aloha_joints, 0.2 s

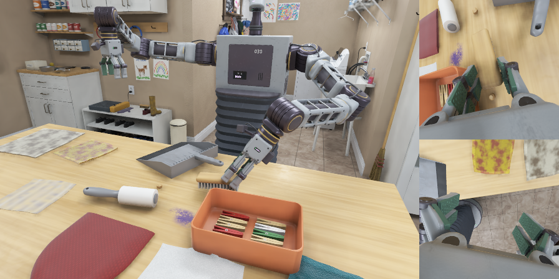R joints 101 83 -80 103 -84 110 -133, 478 -495 285, -1 0 -100, -42 -91 0, 112. L joints 63 34 -60 74 -95 67 -57, 730 115 71, 22 -53 -82, -97 -12 -19, 45. Torso joints 385. Camera 1381 293 464, -86 -33 -38, -37 93 1
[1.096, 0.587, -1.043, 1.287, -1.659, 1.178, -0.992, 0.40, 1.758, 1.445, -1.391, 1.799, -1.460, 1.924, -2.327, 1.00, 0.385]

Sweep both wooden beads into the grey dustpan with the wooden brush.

[1.067, 0.679, -1.006, 1.306, -1.591, 1.211, -1.084, 0.32, 1.758, 1.445, -1.391, 1.799, -1.460, 1.924, -2.327, 1.00, 0.385]
